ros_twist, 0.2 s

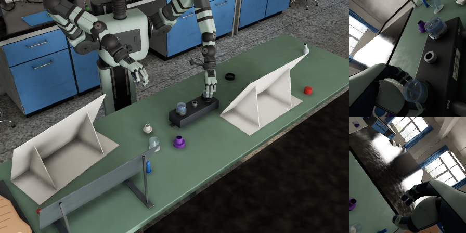R 555 -112 308, 31 12 -94, 88 35 33, 29, tips 12 18 104, 20 60 105, 5 60 105, -8 34 56. L 482 267 90, 1 -1 -100, -93 37 -1, 44, tips 13 -11 105, 20 -67 105, 5 -67 105, -8 -34 56. Base. Camera 1681 -562 1097, -69 37 -62, 47 88 0

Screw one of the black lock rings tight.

right_twist: {linear: {x: 0.000, y: 0.000, z: 0.000}, angular: {x: 0.00, y: 0.00, z: 0.00}}
right_gripper: {position: 0.029}
right_thumb: {thumb_x: 0.000, thumb_y: 0.000, thumb_z: 0.000}
right_index: {index_x: 0.000, index_y: 0.000, index_z: 0.000}
right_middle: {middle_x: 0.000, middle_y: 0.000, middle_z: 0.000}
right_ring: {ring_x: 0.000, ring_y: 0.000, ring_z: 0.000}
left_twist: {linear: {x: 0.000, y: 0.000, z: 0.000}, angular: {x: 0.00, y: 0.00, z: 0.00}}
left_gripper: {position: 0.023}
left_thumb: {thumb_x: 0.000, thumb_y: -0.017, thumb_z: 0.000}
left_index: {index_x: 0.000, index_y: 0.013, index_z: -0.002}
left_middle: {middle_x: 0.000, middle_y: 0.013, middle_z: 0.001}
left_ring: {ring_x: 0.000, ring_y: 0.000, ring_z: 0.000}
cmd_vel: {linear: {x: 0.000, y: 0.000}, angular: {z: 0.00}}
